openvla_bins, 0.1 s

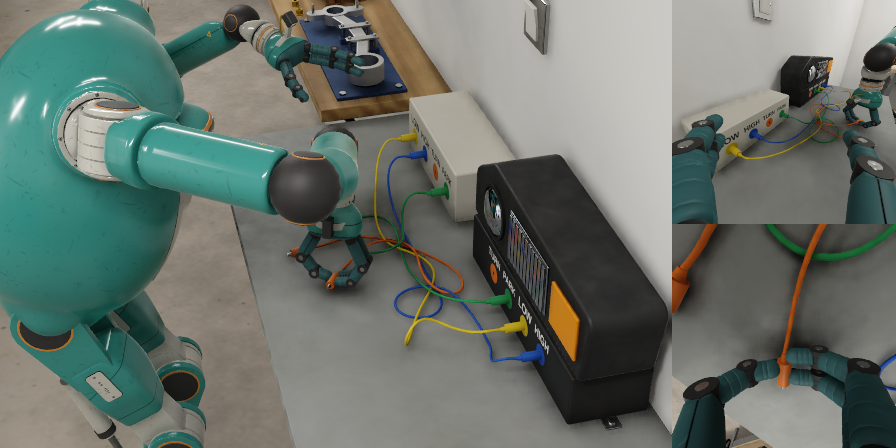R -3 96 1826, 0 90 43, 96 12 -24, 5, tips 0 -12 128, 12 10 129, -12 11 130. L -11 -264 2058, 73 53 -44, -68 45 -58, 126, tips 0 75 145, 12 -74 147, -12 -74 147. Base. Camera 1097, -4 -83 -55

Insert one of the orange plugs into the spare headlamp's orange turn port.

131 123 124 128 126 127 0 128 128 128 128 127 128 128 128 128 128 128 128 128 128 128 255 128 128 128 128 128 128 128 128 128 128 128 128
